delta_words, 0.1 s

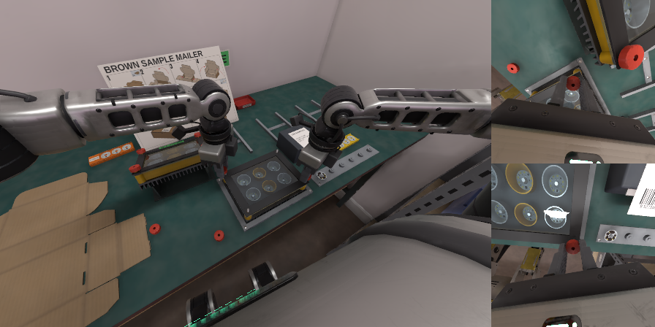R 173 374 274, 0 100 0, 67 0 74, 24. L -67 369 290, 0 100 -1, 23 1 97, 24. Base. Head -23 50. Camera 462, 0 77 64, 100 0 0

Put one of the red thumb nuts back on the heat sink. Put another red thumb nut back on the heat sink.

R right 3 down 3 tipright 1 close 5 L right 6 down 8 away 10 tipaway 1 ccw 17 close 6 B500500500
